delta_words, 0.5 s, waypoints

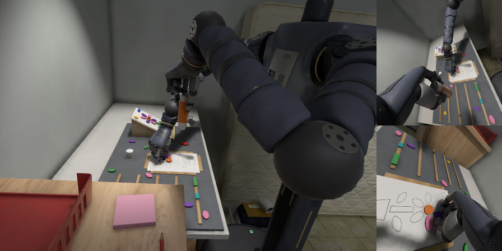R -67 520 808, 2 100 4, -45 5 -89, 6, tips 18 31 107, 18 61 108, 7 43 69, -10 41 62, -21 40 56. L 9 193 581, 0 100 0, 43 0 -90, 22, tips 16 -30 124, 23 -67 126, 6 -67 125, -10 -43 56, -22 -42 51. Base. Camera 531, 4 40 92, 100 -9 0

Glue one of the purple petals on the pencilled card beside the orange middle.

R left 2 up 19 near 6 open 10t500494500i499508500m500500504r500500502l500499503 L right 0 close 15t501474490i498513497m500513495r500500500l500500500 B500500500
